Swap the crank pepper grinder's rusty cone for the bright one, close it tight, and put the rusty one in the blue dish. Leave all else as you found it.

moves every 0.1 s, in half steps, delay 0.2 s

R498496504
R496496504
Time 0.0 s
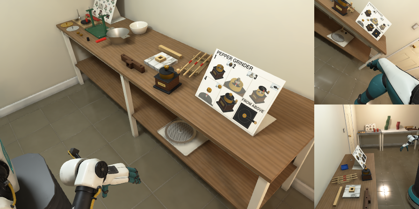C541 R454688361500600500581500558096t515488623i521606624m504606625r487607622l472604602e430650268

R495496507502500502500
R491498509504502504500
R487498511505504508500
R479500514507504513500
R476500519512506517500
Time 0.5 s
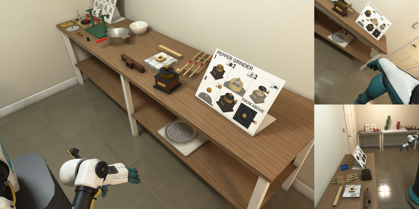C541 R453688362498600502582501558096t515488623i521606624m504606625r487607622l472604602e429649268

R472498521514508521500
R466496524517510524500
R463494528519512528500
R461492530522516534500
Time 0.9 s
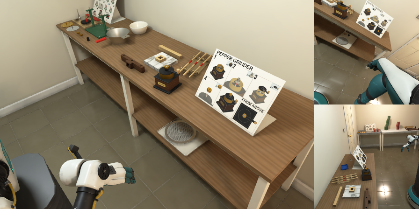C541 R447689365485598511584507554096t515488623i521606624m504606625r487607622l472604602e429650268

R457490532522518538500
R457486532522520542500e498478496
R455480537525524548500e498478496
R460474538523528552500e495476494
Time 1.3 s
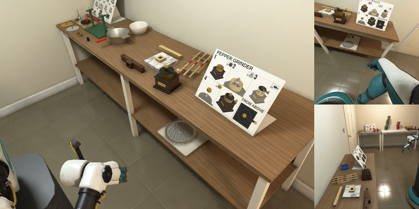C541 R439687371464589527586520546096t515488623i521606624m504606625r487607622l472604602e429649268

R462468540524532556500e496488496
R466464542524536562500e500490500
R474456543525540566500e498490500
R482456542523544570500e502494502
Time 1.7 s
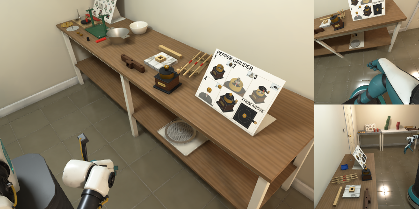C541 R431683377445569547583542536096t515488623i521606624m504606625r487607622l472604602e429644267

R494450541522548574500e502496502
R508448541520550578500e502496500
R524448540520554582500e502500502
R538448538521556584500
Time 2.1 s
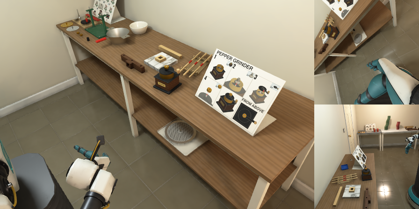C541 R427672386439529574563575522096t515488623i521606624m504606625r487607622l472604602e428641267

R554446533523560586500
R569450527525562590500
R586450517529564590500
R603452506533566587500
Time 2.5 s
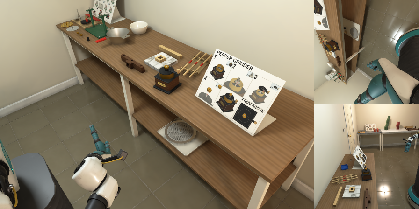C541 R436660394469488594517597518096t515488623i521606624m504606625r487607622l472604602e429638268

R620450492541568584500
R638448472548570580500
R650448449553572571500
R657446426556572561500e490582499
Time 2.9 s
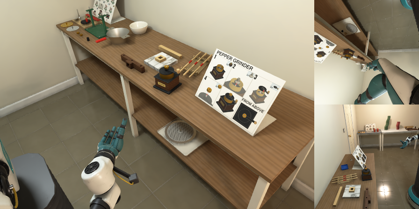C541 R463648394537464586467581548096t515488623i521606624m504606625r487607622l472604602e429642267

R659454404558572552500e491596507
R656470388555572547500e492606521
R645490381549568543500e499610534
R627514389543560544500
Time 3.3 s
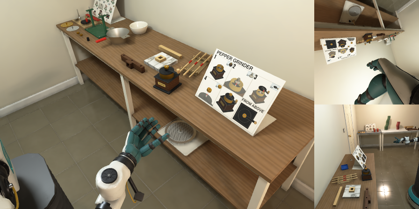C541 R493640379582466547471546584096t515488623i521606624m504606625r487607622l472604602e427656267

R607534407539550546500
R586548435535540547500
R567550465532530543500
R548544493534522537500
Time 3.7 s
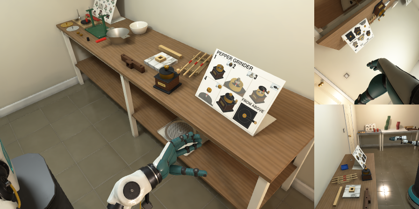C541 R524646353600495496504509600096t515488623i521606624m504606625r487607622l472604602e428676275

R535530511535518529500
R524514524536518520500
R519498530540520514500
R514486535541524508500
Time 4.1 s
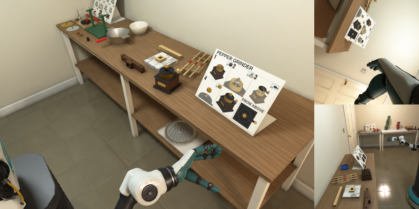C541 R534656351596523484520488597096t515488623i521606624m504606625r487607622l472604602e433691294

R508474535543526504500
R500468536542526502500
R496466537542526500500
R494468539542526502500
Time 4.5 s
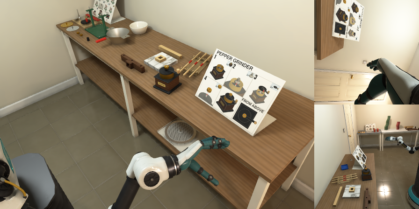C541 R537654358591535477536462585096t515488623i521606624m504606625r487607622l472604602e435699317

R494476543545526508500
R495486547548526515500
R495502551549526525500
R493516553548526535500
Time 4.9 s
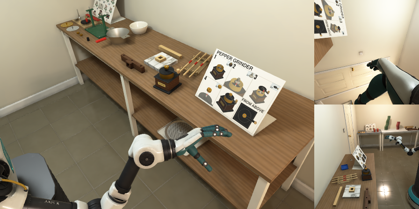C541 R536650366584547474552441561096t515488623i521606624m504606625r487607622l472604602e436699338

R491528551544526542500
R489532547541524544500
R484532542534522543500
R480530538528520539500
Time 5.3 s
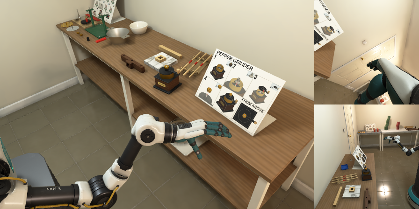C541 R534656377564575480576443529096t515488623i521606624m504606625r487607622l472604602e436692357

R477528534524518536500
R475524533520518534500
R473518529517516532500
R472514525515516531500
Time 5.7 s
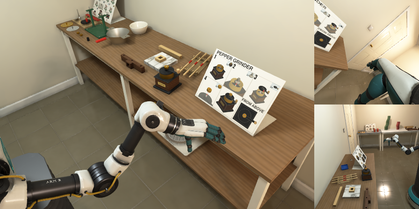C541 R530663384541590488591460510096t515488623i521606624m504606625r487607622l472604602e437685366

R472512521513514527500
R474510521508512523500
R476506517506512521500
R477502514506512519500
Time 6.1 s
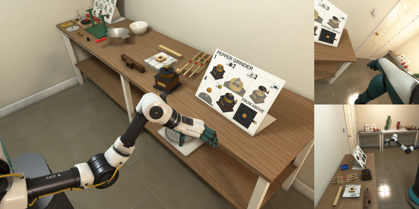C541 R524668390517598496598483494096t515488623i521606624m504606625r487607622l472604602e438679370

R479500512506510516500
R481500510503508512500
R485500508503506510500
R488498505
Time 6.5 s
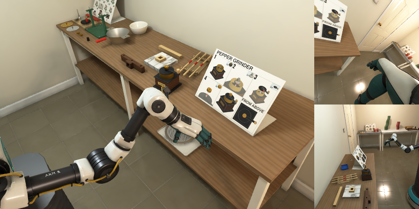C541 R519669393504600499599496486096t515488623i521606624m504606625r487607622l472604602e438675373

R492496503500502504500
hold
hold
hold
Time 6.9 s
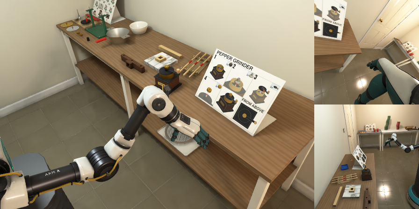C541 R518669393500600500599500484096t515488623i521606624m504606625r487607622l472604602e438673374

hold
hold
R494494501
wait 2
R496496500
hold
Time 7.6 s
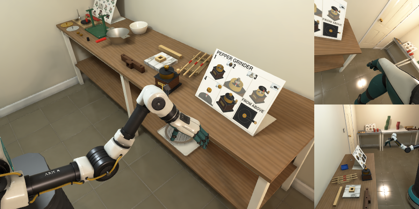C541 R517669394500600500599500484096t515488623i521606624m504606625r487607622l472604602e438673374

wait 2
B504501504
B509504509
B515506515
B521508520
B527511526
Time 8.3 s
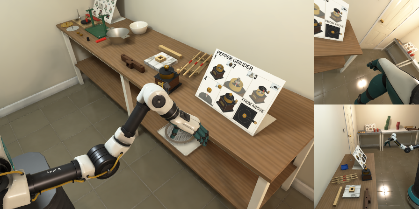C541 R517669396500600500599500485096t515488623i521606624m504606625r487607622l472604602e439673377

B531513530
B536515535
B539516538
B542518541
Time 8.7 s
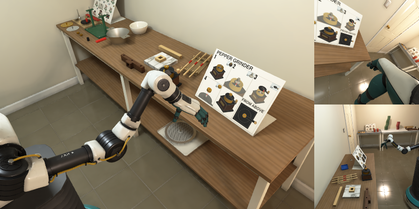C541 R521669423500600500600500493096t515488623i521606624m504606625r487607622l472604602e443673394

B544519543
B547520546
B547520547
B547520546
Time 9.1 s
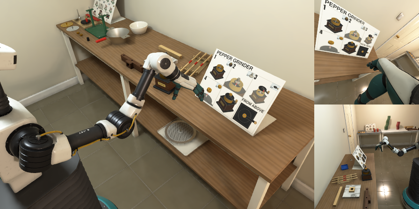C541 R521669462500600500600500505096t515488623i521606624m504606625r487607622l472604602e448673422

B546519545
B545519544
B542518542
B540517540
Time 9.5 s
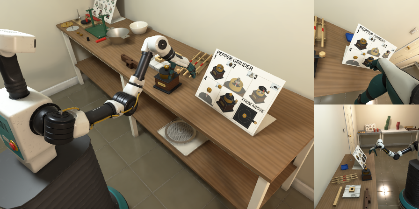C541 R517669504500600500598500519096t515488623i521606624m504606625r487607622l472604602e449673455

B536515536
B532513532
B528511527
B523509522
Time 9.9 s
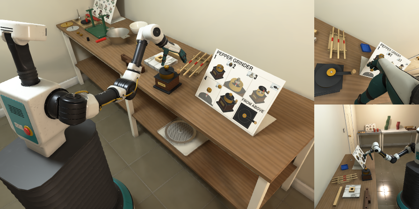C541 R508669539500600500596500530096t515488623i521606624m504606625r487607622l472604602e446673483

B517507516
B511505511
hold
hold
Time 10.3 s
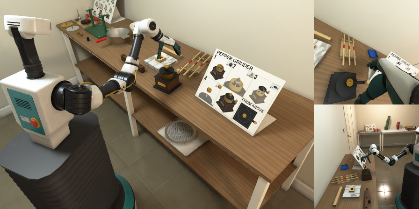C541 R503669556500600500594500535096t515488623i521606624m504606625r487607622l472604602e444673499

hold
hold
hold
hold
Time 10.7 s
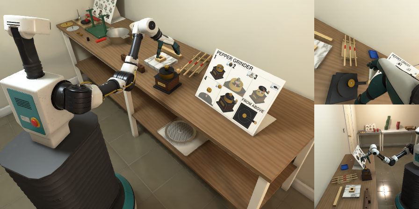C541 R502669557500600500593500536096t515488623i521606624m504606625r487607622l472604602e443673501

hold
hold
hold
hold
Ri501500500m501500500r500484501l500495503
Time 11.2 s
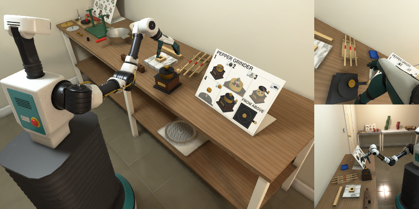C541 R502669558500600500593500536096t515488623i521606624m504606625r487607622l472604602e443673501

Ri502500500r500456492l502471507
Ri502500500m502500500r502439465l507442491
Rr503455448l507443462
Rr502481458l503469453
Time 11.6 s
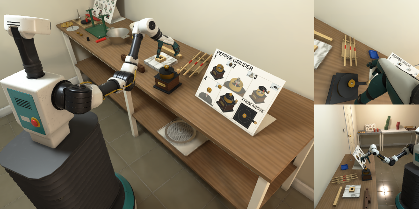C541 R502669558500600500593500536096t515488623i523605624m505606625r487572618l473583609e443673501

Rr501498480l501495470
Rl500501491
Rt500503501i500496501m500496500r500500497l501501496
R500508500500508500500t500512501i500485501m500488500
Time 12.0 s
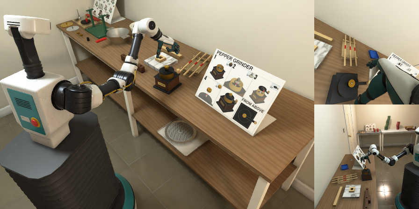C541 R502669558500600500593500536096t515488623i523606624m506606625r490540569l478538563e443673501

R504522502500518500500m500488500r500500499
R506532501500524500500t500512500i501489500m500488500
R506530501500524500500t500511500i501489500m500488500
R504520500500516500500t500513500i500488500m500488500
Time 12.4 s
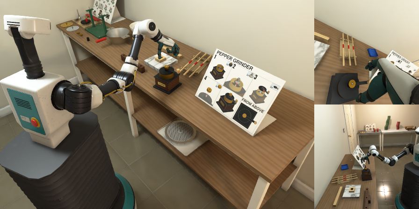C541 R503672558500600500596500528078t515499624i523591625m506594625r490540566l479539559e443673501

R500508500500508498500t500513500i500490500m500488500
Rt500511499i499496499m500495499
Rt499500500i500498500m500498500
R498496498t500504500i500496500m500497500
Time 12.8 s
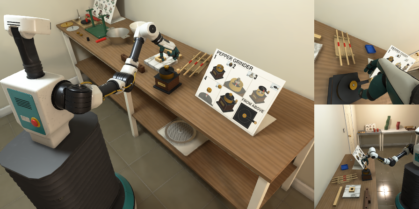C541 R504676558500600500598500518049t515515624i524578626m506579625r490540566l479539559e442675501

Rt502527494i499485498m500485497r500500498l500500498
Rt501506500i500497500m500497500r499500500l499500500
R494500501500502500500t500495501i500503501m500501501r500500501l500500501
R482514506500508500500i501506501
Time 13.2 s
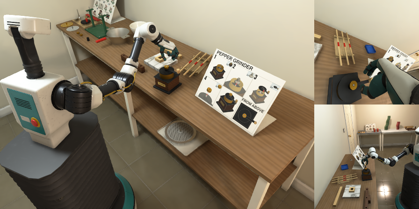C541 R504677558500600500598500518022t516531622i523568624m506570624r490540565l479539558e442675501

R475528509500516500500
R475540509500520500500
R484542504500520500500
R490542501500518500500
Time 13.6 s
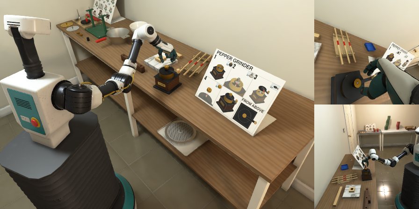C541 R501681559500600500599500511039t515520624i524574625m506574625r490540566l479539560e439676501

R496534498502514500500
R498524498502510500500
R498512498500506500500
R498504498500504500500
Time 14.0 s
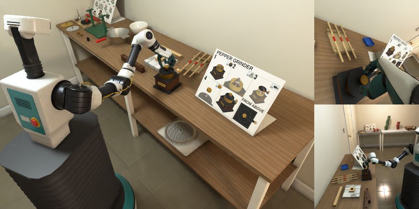C541 R500689560500600500600500500039t515520624i524574625m506574625r490540566l479539560e437679501

hold
R498498498
hold
hold
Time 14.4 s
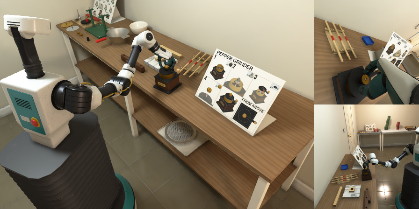C541 R500691560500600501600500497039t515520624i524574625m506574625r490540566l479539560e437680500

hold
R496496500t500506500i500495500m500495500
hold
Rt500506500i500495500m500495500
Rt500505500i500495500m500495500
Rt500504500i500495500m500495500
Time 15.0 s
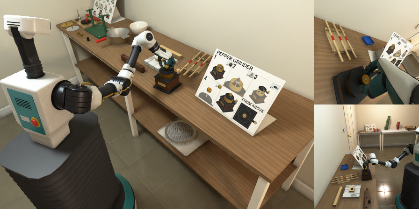C541 R500691560500600500600500497033t515523625i524571625m506571625r490540566l479539560e437680500

R498496498498498500500t500499500i500495500m500495500
Rt500504499i500498499m500498499
Rt501513496i499495498m500495497r500500498l500500498
Rt501522493i498491497m500492496r500500497
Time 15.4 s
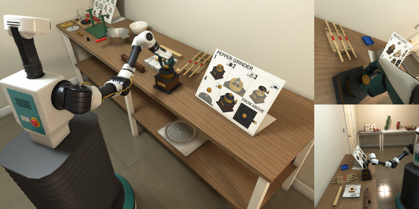C541 R500691560500600500600500497024t515527625i524566626m506566626r490540566l479539560e437680501

R498496498500498498500t501524492i498490497m500490496r500500497l501500497
R498494498500492498500t501522493r500500497
R498494498502480500500r500500497l501501497
R498496498502446500500r500500497
